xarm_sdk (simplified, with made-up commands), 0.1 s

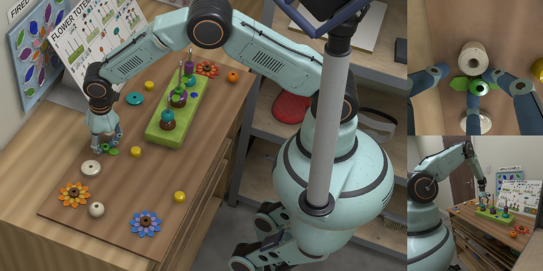R 524 239 32, -1 0 -100, -93 37 1, 41, tips 0 -45 147, 19 7 150, -19 7 150. Base. Camera -184 1170 1378, 26 -62 -74, -88 -47 8
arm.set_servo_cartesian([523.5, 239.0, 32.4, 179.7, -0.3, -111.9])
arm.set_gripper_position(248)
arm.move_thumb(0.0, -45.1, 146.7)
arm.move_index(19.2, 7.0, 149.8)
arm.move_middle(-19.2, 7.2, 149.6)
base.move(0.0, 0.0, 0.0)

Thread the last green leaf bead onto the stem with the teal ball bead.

arm.set_servo_cartesian([520.5, 235.2, 48.5, 179.7, -0.3, -112.1])
arm.set_gripper_position(160)
arm.move_thumb(0.0, -45.3, 146.8)
arm.move_index(5.5, 5.9, 145.6)
arm.move_middle(-7.1, 6.1, 145.5)
